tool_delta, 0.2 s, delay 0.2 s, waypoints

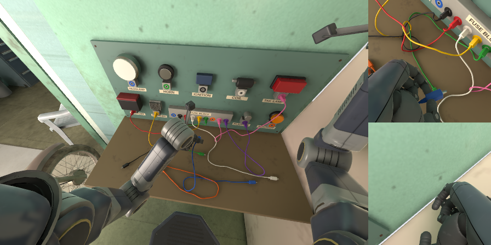R 455 89 371, 66 57 49, 22 -77 60, 25, tips 17 20 106, 16 75 107, 6 44 74, -10 40 66, -21 39 59. L 60 490 308, 71 69 14, 65 -56 -51, 2, tips 19 -35 107, 18 -58 108, 6 -46 62, -10 -43 56, -22 -42 50. Base. Camera 655, 0 76 65, 100 0 0

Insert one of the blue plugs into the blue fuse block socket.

R500500500500500500501t500499500i500501500m500500500r500500499l500500498 L526421453502517473498t499489492i503515490m500500498r500499498l500499499 B500500500
